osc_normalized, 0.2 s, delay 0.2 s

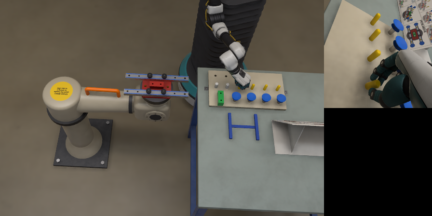R 528 -169 901, 0 0 -100, 64 77 0, 11, tips 15 31 124, 24 58 125, 6 56 126, -10 40 66, -21 39 59. Base. Camera 1363 -916 2524, -45 16 -88, 30 95 2

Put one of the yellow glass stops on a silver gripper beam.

[-0.001, -0.002, 0.136, 0.000, 0.000, 0.000, 1.00, 0.006, 0.076, -0.022, -0.005, -0.028, -0.010, 0.000, -0.027, -0.016, 0.000, 0.000, -0.020, 0.003, 0.000, -0.022, 0.000, 0.000, 0.000]
